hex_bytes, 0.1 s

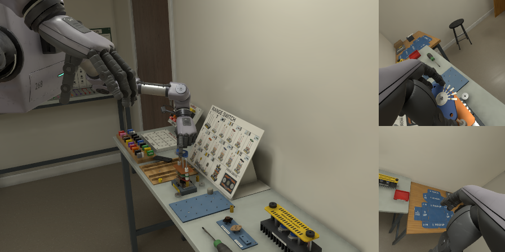R -163 153 599, 0 100 0, 99 0 -11, 96, tips 15 -12 123, 26 105 124, 5 106 125, -16 106 122, -40 102 103. L -59 587 1360, -11 99 -5, -22 3 97, 44, tips 15 -6 124, 24 -86 126, 5 -45 64, -12 -42 56, -28 -40 51. Base. Camera 752, -1 33 94, 100 4 0

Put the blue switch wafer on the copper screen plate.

8008008008008008000008008008008008008008008008008008008008008008007F67FF830800800800B1E800800800800800800800800800800800800800800800800800800
